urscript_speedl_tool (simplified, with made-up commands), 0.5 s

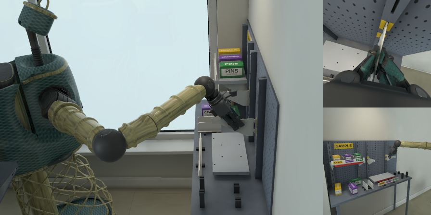R 249 847 1348, 58 82 -5, -9 1 -100, 3. Base. Camera 1898, -4 48 88, 100 9 0

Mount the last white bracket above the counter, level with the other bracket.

speedl(in_tool([0.016, 0.000, 0.014, 0.00, 0.00, 0.00]), a=5)
rq_move(255)
set_base([0.000, 0.000, 0.000])
